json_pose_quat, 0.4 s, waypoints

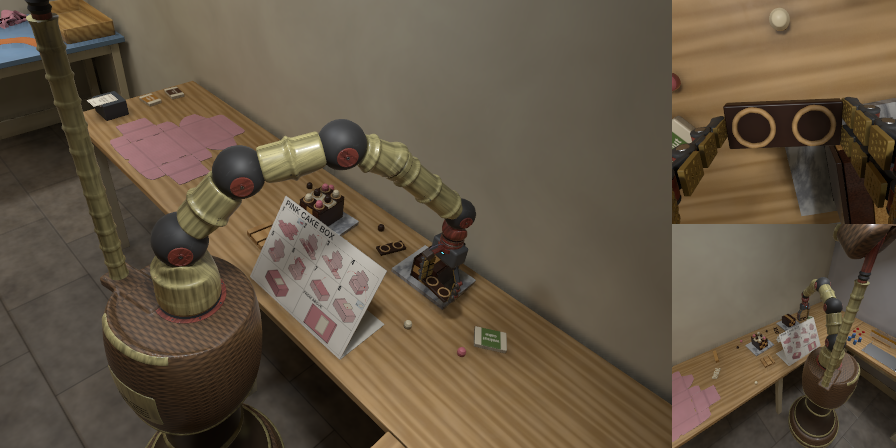R 546 -487 127, -1 0 -100, 40 92 -1, 101. Base. Camera -511 -721 1222, 66 38 -65, 54 -84 7
{"arm": {"position": [0.546, -0.487, 0.127], "rotation": [0.007, -0.202, -0.979, 0.003], "gripper": 0.101}, "base": [0.000, 0.000, 0.000]}

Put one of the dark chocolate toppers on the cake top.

{"arm": {"position": [0.622, -0.432, 0.146], "rotation": [0.004, -0.139, -0.990, 0.001], "gripper": 0.095}}
